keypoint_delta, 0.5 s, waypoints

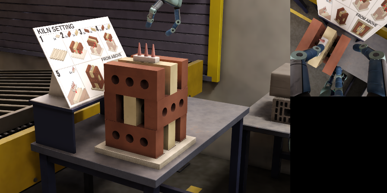R 37 200 1536, -44 90 1, 49 22 84, 84, tips 0 -50 147, 43 25 147, -43 25 147. Base. Camera 633, 0 29 96, 100 0 0

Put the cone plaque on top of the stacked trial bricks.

R533495533470471503455485497t500500500i499501500m500500500 B500500500
